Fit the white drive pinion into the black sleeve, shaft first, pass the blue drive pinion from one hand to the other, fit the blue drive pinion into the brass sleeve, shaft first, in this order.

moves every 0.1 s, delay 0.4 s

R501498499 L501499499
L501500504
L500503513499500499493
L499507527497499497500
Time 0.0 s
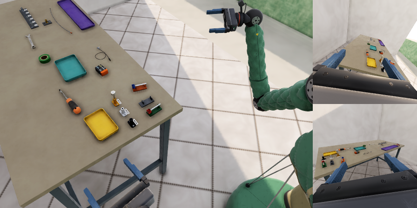C550 R563645508400507500498474597110e660751466 L467636308434507575575499566110e572714200

L499511540495498496495
L499514550495498495500
L498516551495498495495
L497516551495498494500
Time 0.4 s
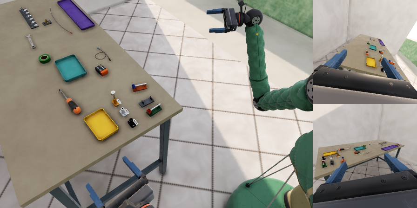C550 R563645508400507500498474597110e660751466 L466637311434508575575499566103e571714202

L498516552494498494495
L498515552494498495500
L498516552494498495495
L498515553494499494500
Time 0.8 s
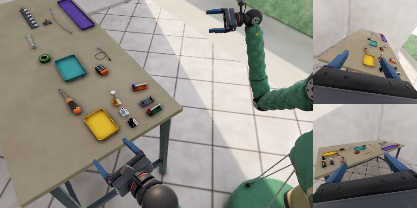C550 R562645508400507500498475597110e660751466 L465644332433519572573499568093e563715215

L498515551495498494495
L499515552495498495500
L499515552494498495494
L498515551494498494500
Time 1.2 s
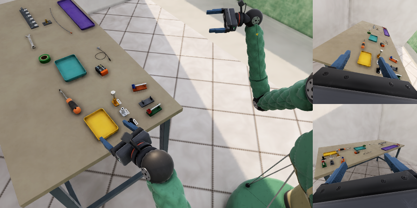C550 R563645508400507500498475597110e660750466 L463651354433530568571499570083e555714232

L498515552494498494495
L499515552495498495500
L499515551495499495495
L498515550494498495500
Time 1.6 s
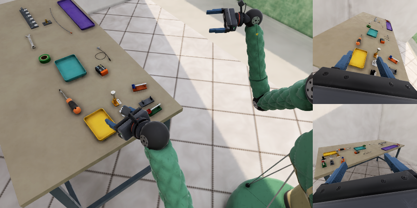C550 R563645508400507500498474597110e660750466 L462658376434541564569499572072e548711250

L498515551494498495500
L497517545495498495500
L495521538497499496500e494481529
L492523526e493483514
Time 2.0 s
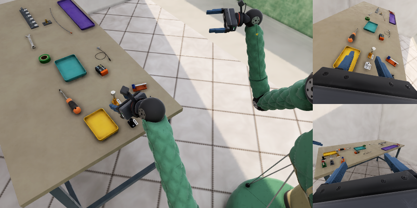C550 R563645508400507500498475597110e660750466 L460665398437550559568499574062e544706268

L490522516499500500497
L492517508500500500497
L496508504
hold
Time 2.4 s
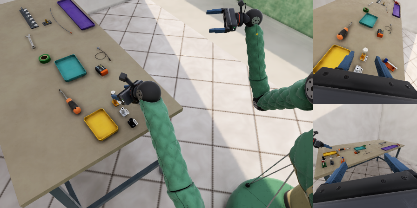C550 R563645508400507500498475597110e660750466 L458674416439558554566500575062e542699284

L500499499
hold
hold
hold
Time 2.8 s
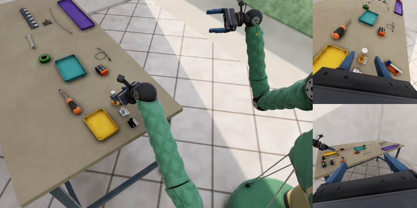C550 R563645508400507500498474597110e660750467 L455680420439558553566500575059e541697286

hold
hold
L502497498
L502496498
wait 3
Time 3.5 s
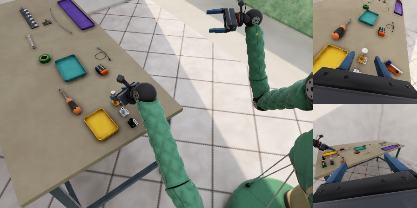C550 R563645508400507500498474597110e660750467 L455681419439558553566500575059e541697286

L498501502500500500497e498494504
L494505505500500500489e496490505
L489509509e497489509
L487512511500500500493e496488512
L487511511e497489513
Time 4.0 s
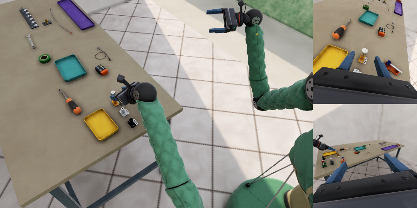C550 R563645508400507500498474597110e660750466 L455680419439558553566500575059e541697286

L490509509500500500497
L493505507e499493511
L496503503e498491506
L498500500e498493504
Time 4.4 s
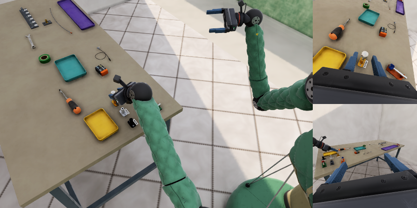C550 R563645508400507500498474597110e660750466 L450685423439559553566500575041e539693287

hold
hold
L501498500500501500462
hold
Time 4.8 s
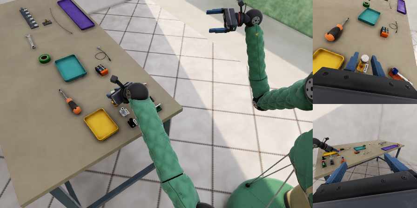C550 R563645508400507500498474597110e660750466 L447688426439559553566500575038e538690290

L501498499500500500500
hold
hold
hold
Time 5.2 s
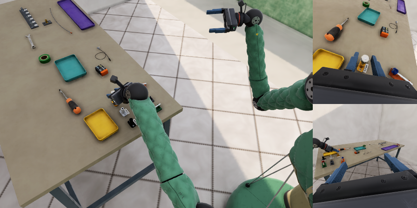C550 R563645508400507500498474597110e660750466 L447688426439559554566500575026e538689289

L502496499
L502495499
L501493499
L501490499
L502485498
L502482499
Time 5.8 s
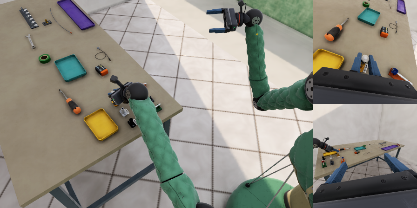C550 R563645508400507500498474597110e660750466 L447688426439559553566500575020e538689289

L501478499
L502476498
L505475493
L510477486500499500500
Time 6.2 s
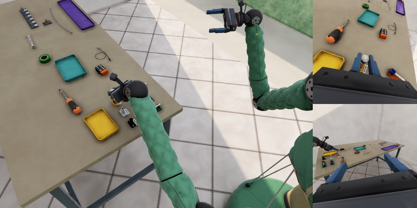C550 R563645508400507500498474597110e660750466 L447684426439558554566500575020e537688290

L518484475
L526492466500499500500
L529497458500498500500
L530498457500498500500
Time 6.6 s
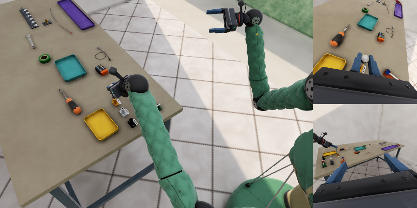C550 R563645508400507500498474597110e660750466 L448675424439559553566500575020e536684289

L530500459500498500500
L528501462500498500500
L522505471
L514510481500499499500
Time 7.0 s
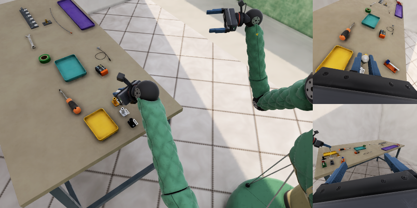C550 R563644508400507500498474597110e660750466 L458672411437558552564500577020e536687276

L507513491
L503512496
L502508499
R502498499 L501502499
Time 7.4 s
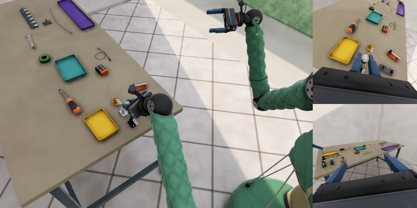C550 R563644508400507500498474597110e660750466 L468674397436558551562500578020e538694262

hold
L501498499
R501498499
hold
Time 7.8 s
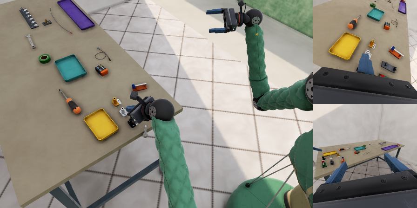C550 R563645508400507500498475597110e660750466 L469678396437559550562500579000e540697259

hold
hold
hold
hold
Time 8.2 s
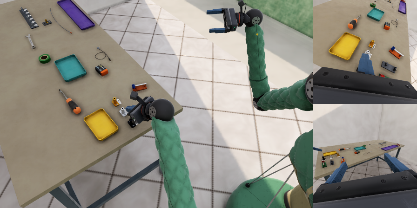C550 R563645508400507500498474597110e660750466 L469678396437559550562500578000e540697259

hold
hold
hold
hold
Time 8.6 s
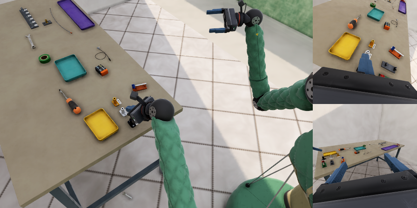C550 R563645508400507500498474597110e660750466 L469678396437559550562500578000e540697259

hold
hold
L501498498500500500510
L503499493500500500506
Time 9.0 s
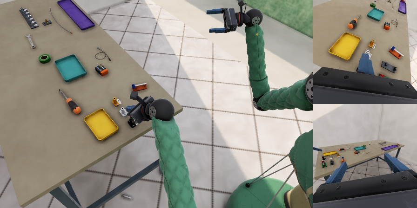C550 R563645508400507500498474597110e660750466 L469678396437559550562500578000e540697259

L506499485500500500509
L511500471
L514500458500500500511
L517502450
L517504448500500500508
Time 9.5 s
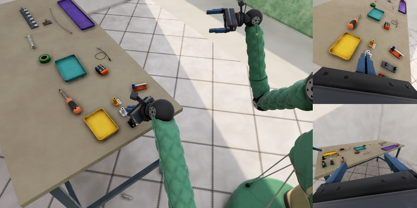C550 R563645508400507500498474597110e660750466 L469679395437559550562500578010e540697258

L515513452499500499500
L511523458499501498508
L505536466498501497500
L501545471497501496506
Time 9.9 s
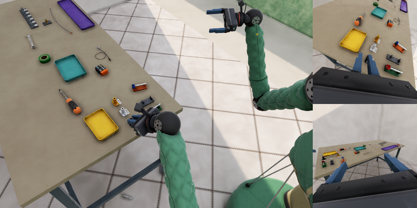C550 R563644508400507500498474597110e660750466 L474679380436559550562500579016e544701244

L498551476496501496500
L497552480497501496500
L496554485498501497500
L496555490e516517493
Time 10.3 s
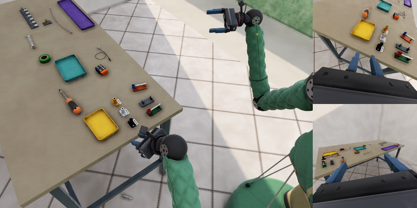C550 R563645508400507500498474597110e660750466 L479688363438561550563500578032e552706227

L494555495
L493555498499500500503
L493557499
L493554499
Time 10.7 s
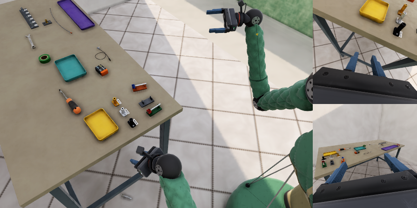C550 R563645508400507500498474597110e660751466 L477710354442566548564500577038e560714220

L493555501
L492554503500499500500e510518513
L489553506500498499500e506516519
L488553510499497499500e504516525
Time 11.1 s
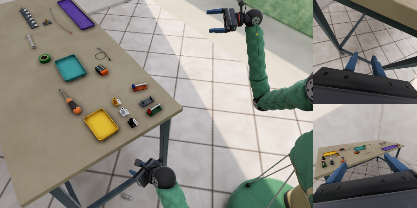C550 R563645508400507500498474597110e660750466 L474734353443567547564500577041e566721219

L487554513499496499500e503517531
L486551513499495499500e503516534
L486548512499495499500e502514535
L488542512499496499500
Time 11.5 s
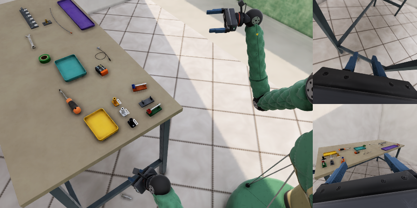C550 R563645508400507500498474597110e660751466 L470757355443568547563500578041e571729224

L492532508499497499500
L495519505499498499500
L497507501
L500501501500499500500
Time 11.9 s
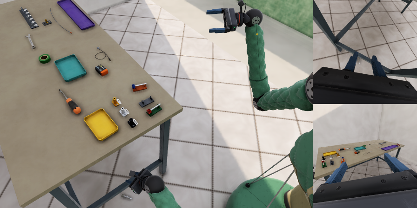C550 R563645508400507500498474597110e660750466 L464779360442569542558500581041e572735236

hold
hold
hold
hold
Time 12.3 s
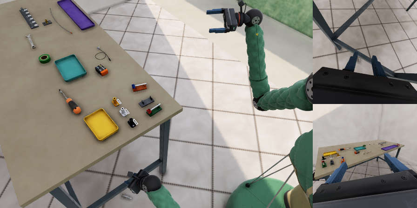C550 R563645508400507500498474597110e660750466 L462789363441571539556500583041e572737243

L500498500
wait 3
R501499499 L500499499
R501501499e499503500 L500501499e498502503
R501505499e499507500 L500505500e498506503
